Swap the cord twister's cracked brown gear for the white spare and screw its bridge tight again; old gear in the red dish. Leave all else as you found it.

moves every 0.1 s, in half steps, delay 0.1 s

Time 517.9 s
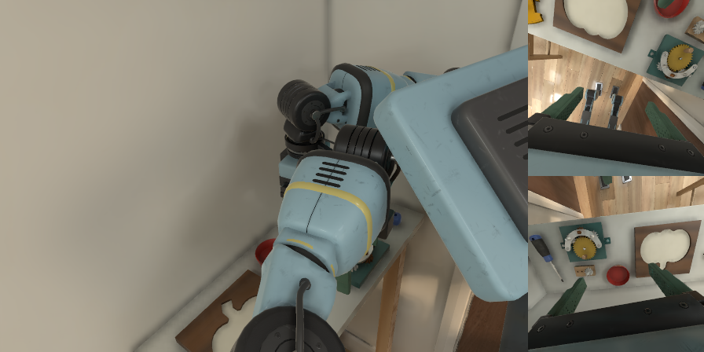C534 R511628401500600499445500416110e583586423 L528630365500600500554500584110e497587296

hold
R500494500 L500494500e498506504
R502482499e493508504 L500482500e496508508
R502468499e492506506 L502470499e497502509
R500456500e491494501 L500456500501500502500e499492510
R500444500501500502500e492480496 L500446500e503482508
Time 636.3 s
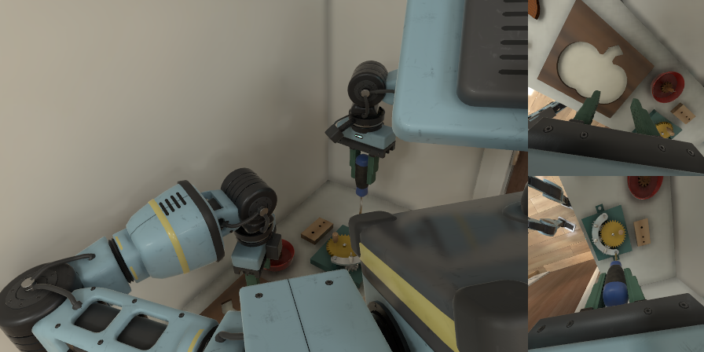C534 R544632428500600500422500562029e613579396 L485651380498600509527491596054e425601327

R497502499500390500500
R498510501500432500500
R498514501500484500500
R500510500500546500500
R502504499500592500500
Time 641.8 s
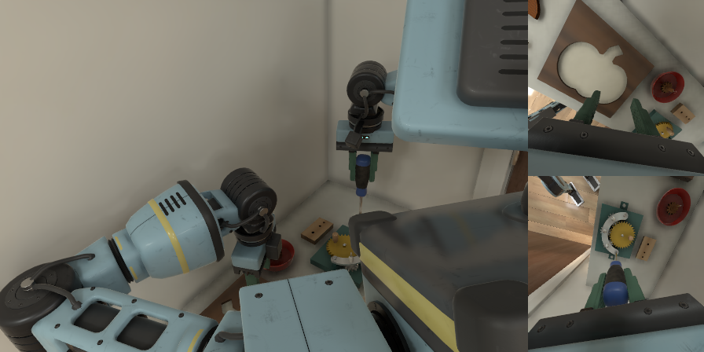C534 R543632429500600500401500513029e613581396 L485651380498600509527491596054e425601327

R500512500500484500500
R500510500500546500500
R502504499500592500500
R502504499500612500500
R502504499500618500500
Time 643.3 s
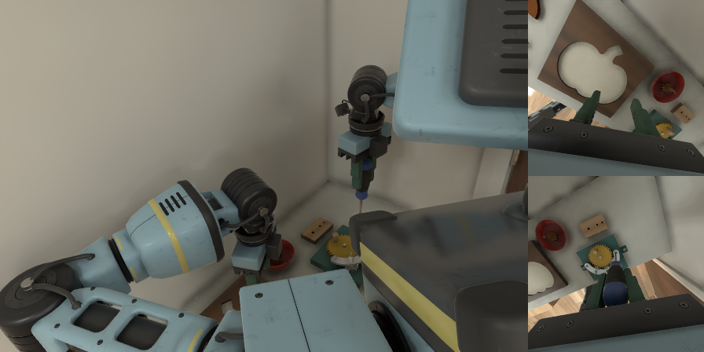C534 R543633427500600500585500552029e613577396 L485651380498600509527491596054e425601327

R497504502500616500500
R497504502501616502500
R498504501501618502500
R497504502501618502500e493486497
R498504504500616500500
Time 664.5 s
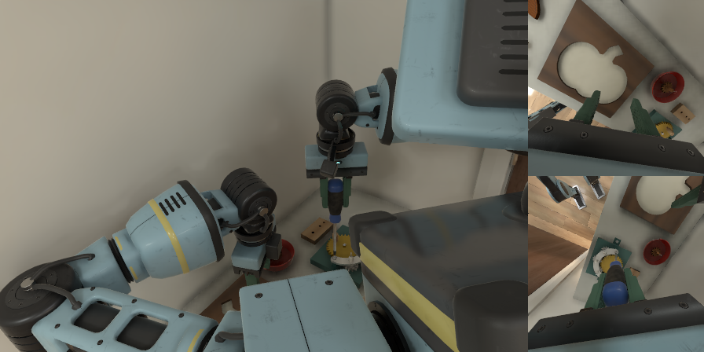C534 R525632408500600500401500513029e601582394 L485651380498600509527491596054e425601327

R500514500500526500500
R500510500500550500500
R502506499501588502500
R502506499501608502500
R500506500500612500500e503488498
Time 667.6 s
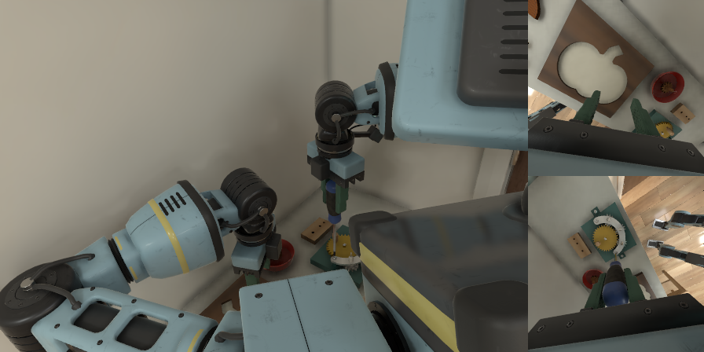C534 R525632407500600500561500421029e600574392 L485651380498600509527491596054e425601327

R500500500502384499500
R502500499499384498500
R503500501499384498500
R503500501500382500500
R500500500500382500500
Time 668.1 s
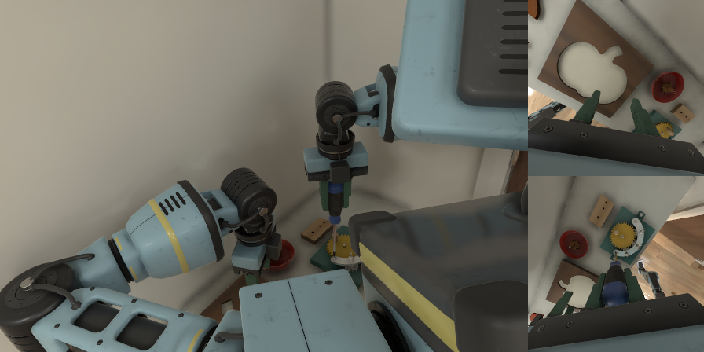C534 R525632407500600500598500519029e601577393 L485651380498600509527491596054e425601327

R500500500502384499500
R501498502502384499500
R501498502499382498500
R501500502499382498500
R500502500500384500500
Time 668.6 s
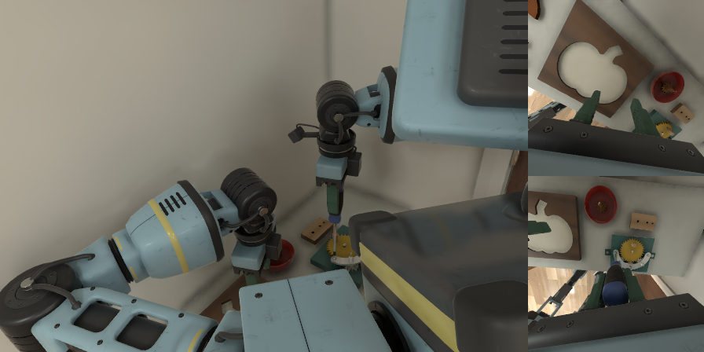C534 R526632407500600500527500596029e601580393 L485651380498600509527491596054e425601327

R501500502500384500500
R501500502499382498500
R498500501501382497500
R498500501500384500500
R498498501500384500500
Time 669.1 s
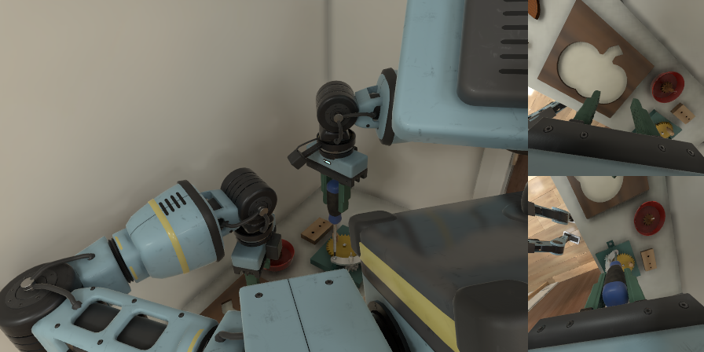C534 R525632407500600500427500568029e601582394 L485651380498600509527491596054e425601327

R500500500499382498500
R500500500501382497500
R498500501502392499500
R498506501500432500500
R500514500500484500500
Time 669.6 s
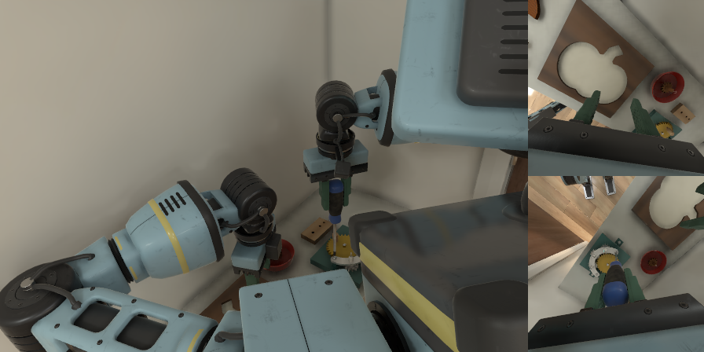C534 R525632407500600500404500472029e600584394 L485651380498600509527491596054e425601327

R502512499500544500500e503498501
R502506499500592500500e504492499
R502504499498614501500
R500504500498618501500
R500504500498618501500
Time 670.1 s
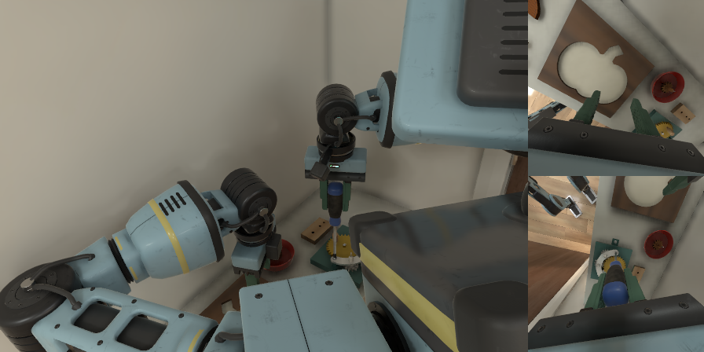C534 R526633407500600500406500535029e601583394 L485651380498600509527491596054e425601327

R501504497500618500500
R501504497501618502500
R501504497501618502500
R499504498499620503500
R499504498499620503500
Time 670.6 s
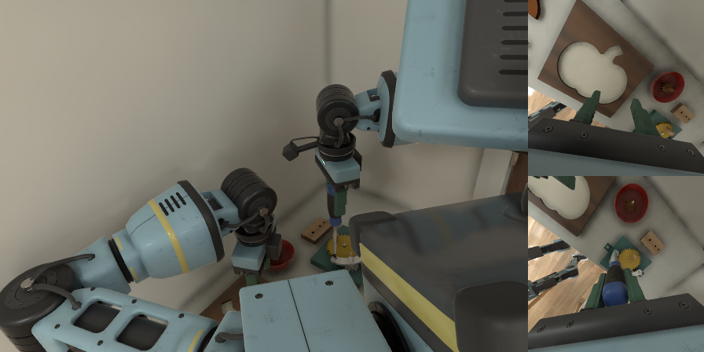C534 R526633407501600500488500599029e601582394 L485651380498600509527491596054e425601327

R497504499499618503500
R497504499501618502500
R497504499501618502500e496486498
R497504499501618502500
R496504501501618502500
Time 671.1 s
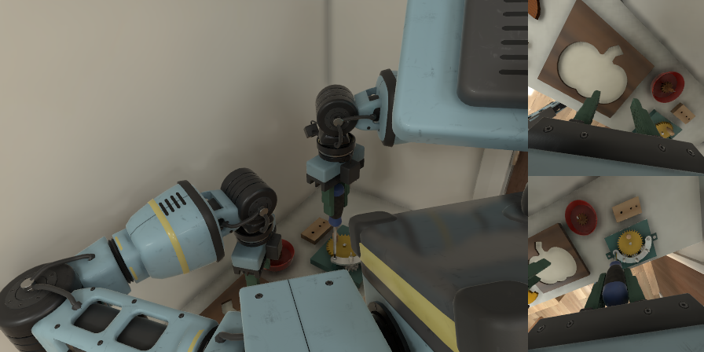C534 R526633406500600500583500555029e601580393 L485651380498600509527491596054e425601327

R497504502501618502500
R497504502501618502500
R498504501501620502500
R499504503501620502500
R499504503501618502500
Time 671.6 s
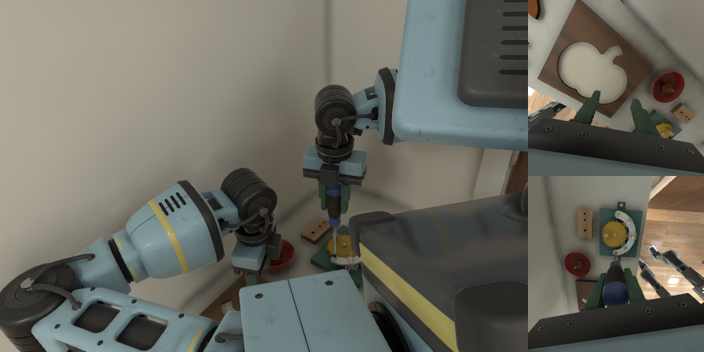C534 R525633406500600500587500450029e600577393 L485651380498600509527491596054e425601327

R499504503501618502500
R499504503500610500500
R499504503500570500500
hold
hold
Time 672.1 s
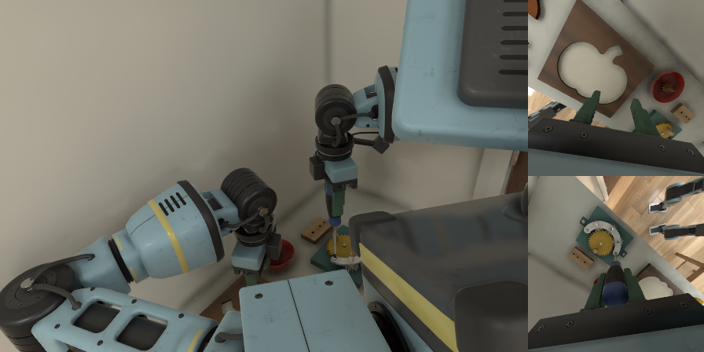C534 R525633407500600499519499402029e600575392 L485651380498600509527491596054e425601327

hold
R500496500
R500490500502494499500
R500490500502452499500
R499494498500406500500
R502498499499386498500
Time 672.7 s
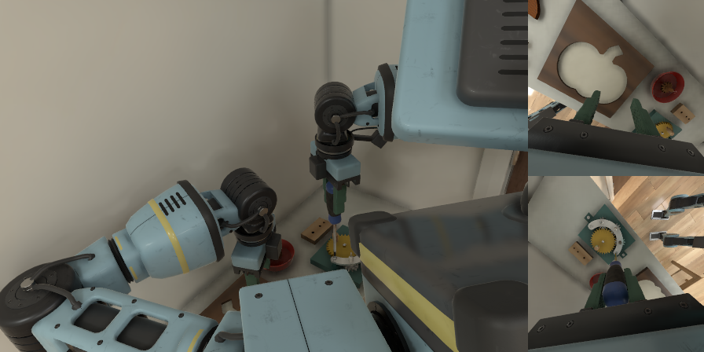C534 R525632407500600500543500410029e600574392 L485651380498600509527491596054e425601327

R502500499499384498500
R500500500500384500500
R502500499500384500500
R502500499500384500500
R502500499500384500500
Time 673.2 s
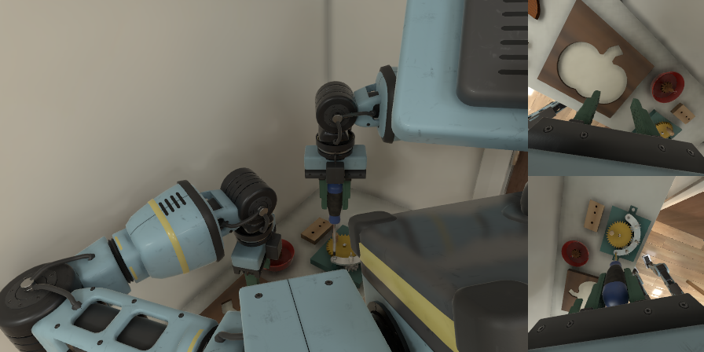C534 R525632407500600500600500497029e601578393 L485651380498600509527491596054e425601327

R501500502502382499500
R501500502501382497500
R502500499499384498500
R500500500500384500500
R501500502500382500500
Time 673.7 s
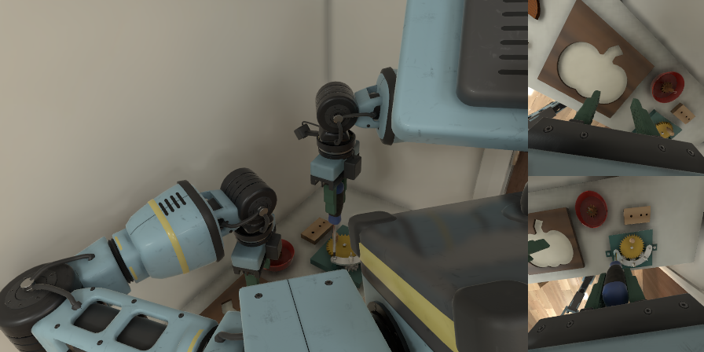C534 R526632407500600500548500588029e601580393 L484651380498600509527491596054e425601327

R501498502499382498500
R501500502499384498500e497498499
R498500501500384500500
R498500501500382500500
R501500502499382498500
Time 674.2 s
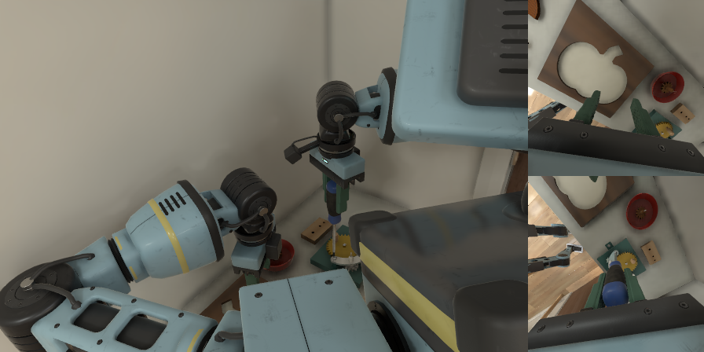C534 R525632407500600500444500583029e601581394 L484651380498600509527491596054e425601327

R499500503501384497500
R498500501500384500500
R499498498500382500500
R500500500500390500500
R498508501500432500500
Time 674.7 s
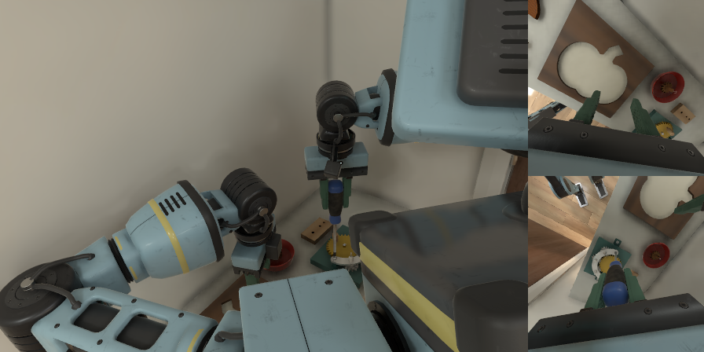C534 R525632407500600500401500487029e601583394 L485651380498600509527491596054e425601327

R498514501500484500500
R500510500500544500500
R502506499500592500500
R502504499500614500500
R502504499500618500500
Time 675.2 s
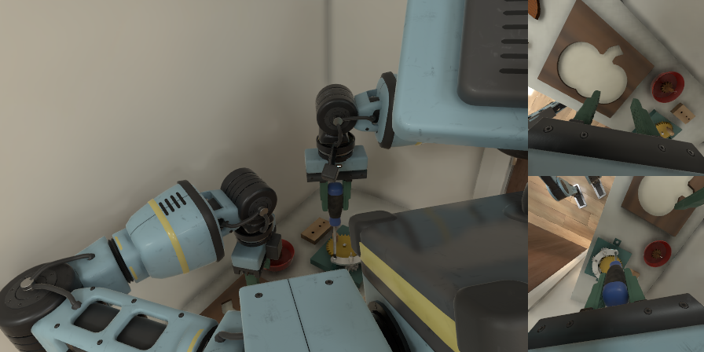C534 R525633407500600500401500513029e601584394 L485651380498600509527491596054e425601327

R502504499498618501500
R501504497499618503500
R501504497501618502500
R499504498498618501500
R499504498498618501500e502492499
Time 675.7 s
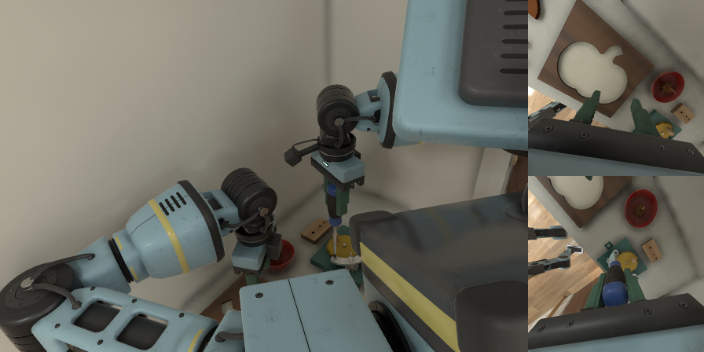C534 R526633407500600500467500594029e601583394 L485651380498600509527491596054e425601327

R498504497501620502500
R498504497501618502500
R497504499499618503500
R497504499499618503500
R497504499501618502500
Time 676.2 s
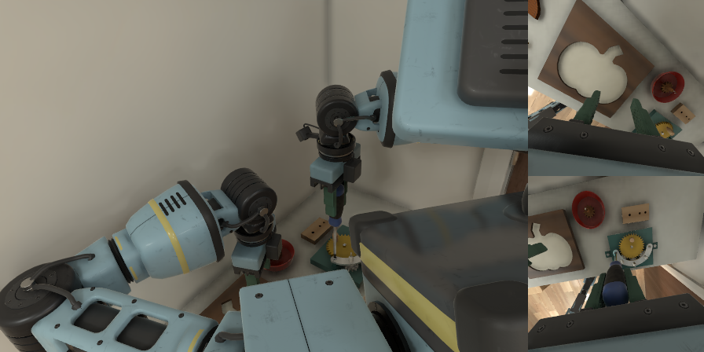C534 R526633407501600500569500572029e601581393 L485651380498600509527491596054e425601327

R497504499501618502500
R497504502501618502500
R497504502501620502500e501488497
R497504502501620502500
R498504501501618502500
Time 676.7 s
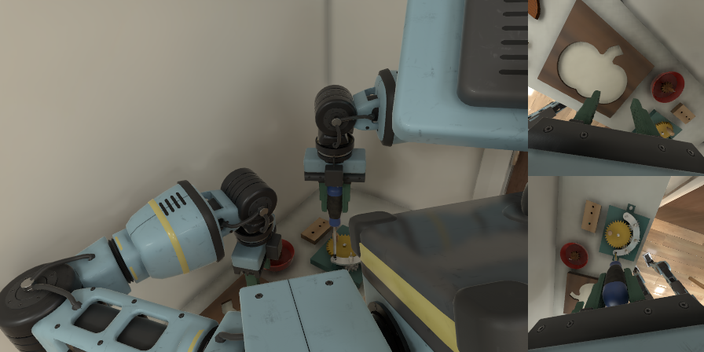C534 R525633407501600499595499470029e600579393 L485651380498600509527491596054e425601327

R499504503501618502500
R499504503501618502500
R499504503501610502500
R499504503502570499500
hold
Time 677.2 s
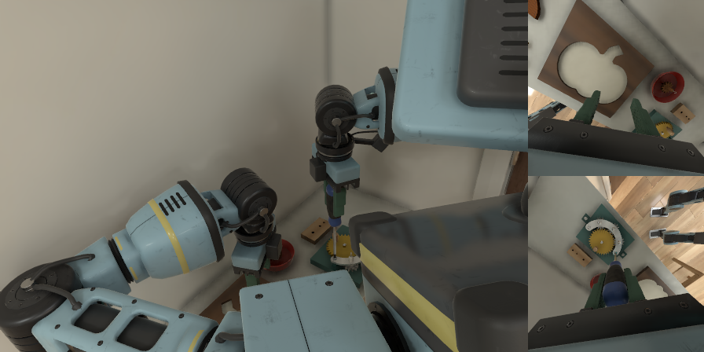C534 R525633407500600500523500403029e600576392 L485651380498600509527491596054e425601327

hold
hold
R501496502
R501490502500492500500
R500490500500452500500
R501496497502408499500
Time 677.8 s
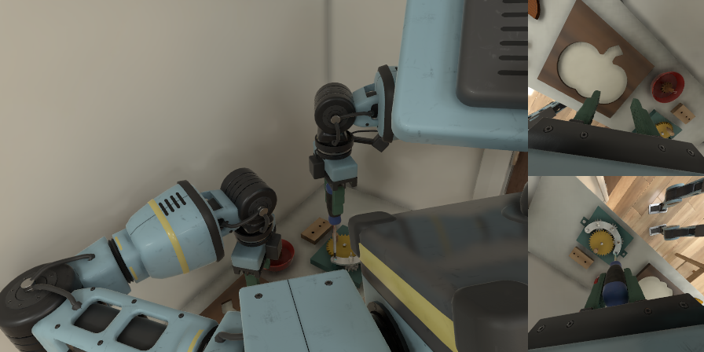C534 R525632407500600500526500403029e600576392 L485651380498600509527491596054e425601327

R501498497502388499500
R500498500500384500500
R502500499499382498500
R502500499499382498500
R502500499500384500500
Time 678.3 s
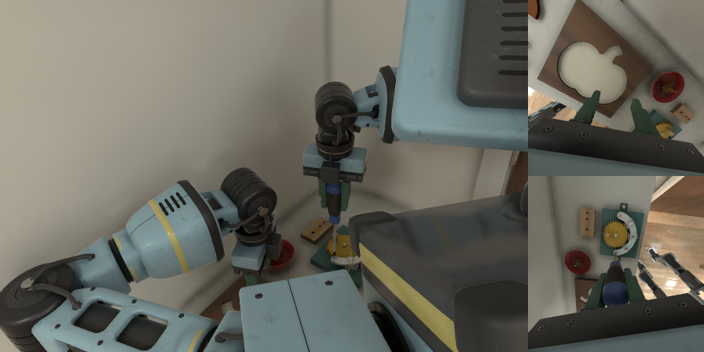C534 R525632407500600500593500465029e600578393 L485651380498600509527491596054e425601327

R501500502500384500500
R501500502500382500500
R502500499499382498500
R502500499501384497500
R501498502500384500500
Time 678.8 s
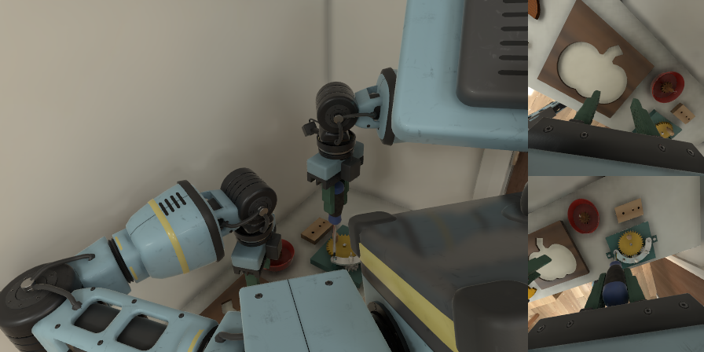C534 R526632407500600500566500575029e601581393 L485651380498600509527491596054e425601327

R501500502500382500500
R501500502500382500500
R500500500499384498500
R499500503499384498500
R498500501500382500500
